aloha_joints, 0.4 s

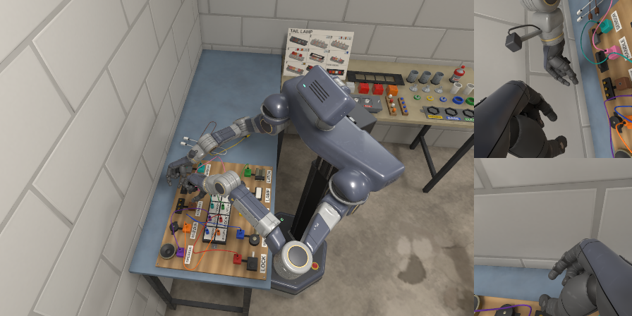R joints 77 45 -79 113 25 -64 83, 542 -274 178, 47 47 -74, 70 -71 0, 13, tips 15 27 124, 15 66 126, 7 43 74, -10 41 66, -22 39 59. L joints 15 95 -79 89 81 -55 -29, 514 -108 305, 55 -6 -83, 10 99 0, 12, tips 15 -28 124, 15 -67 125, 6 -43 74, -10 -41 66, -21 -39 60. Torso joints 648. Base. Camera 649 486 1289, -30 -54 -79, -87 48 0
[0.260, 1.662, -1.380, 1.552, 1.414, -0.954, -0.512, 0.13, 0.015, -0.028, 0.124, 0.015, -0.067, 0.125, 0.006, -0.043, 0.074, -0.010, -0.041, 0.066, -0.021, -0.039, 0.060, 1.337, 0.781, -1.385, 1.967, 0.444, -1.125, 1.454, 0.13, 0.015, 0.027, 0.124, 0.015, 0.066, 0.126, 0.007, 0.043, 0.074, -0.010, 0.041, 0.066, -0.022, 0.039, 0.059, 0.648, 0.000, 0.000, 0.000]

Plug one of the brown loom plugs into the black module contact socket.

[0.264, 1.630, -1.378, 1.562, 1.388, -0.892, -0.618, 0.13, 0.015, -0.027, 0.124, 0.015, -0.066, 0.126, 0.006, -0.043, 0.073, -0.010, -0.041, 0.066, -0.021, -0.039, 0.059, 1.339, 0.780, -1.386, 1.969, 0.445, -1.126, 1.453, 0.13, 0.015, 0.027, 0.125, 0.014, 0.067, 0.126, 0.007, 0.043, 0.074, -0.010, 0.041, 0.066, -0.021, 0.039, 0.059, 0.648, 0.000, 0.000, 0.000]
